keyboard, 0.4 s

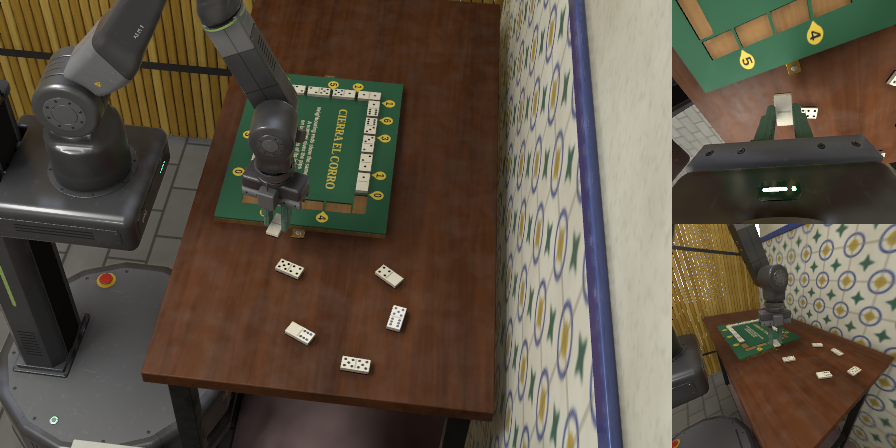R -90 1293 1145, 0 100 0, 94 0 -35, 23. Base. Camera 1373, 1 75 66, 100 -1 0

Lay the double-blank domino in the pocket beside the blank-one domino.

> d76 r4 w50 q7 x10
